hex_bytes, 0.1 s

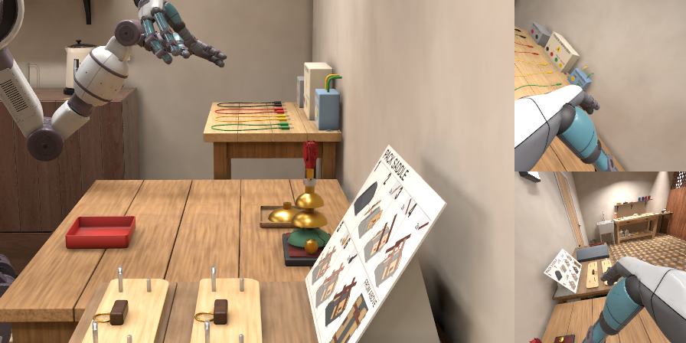R -165 116 1792, 61 77 -20, -32 0 -95, 119, tips 21 -14 152, 30 130 154, 6 130 155. L -162 175 2395, 64 32 -70, -70 -14 -70, 119, tips 21 13 152, 30 -130 154, 6 -130 154. Base. Camera 590, 0 22 98, 100 0 0

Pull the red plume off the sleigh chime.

8008008008008008000008008008008008008008008008007D08417E77EF76B841000800800800800800800800800800800800800
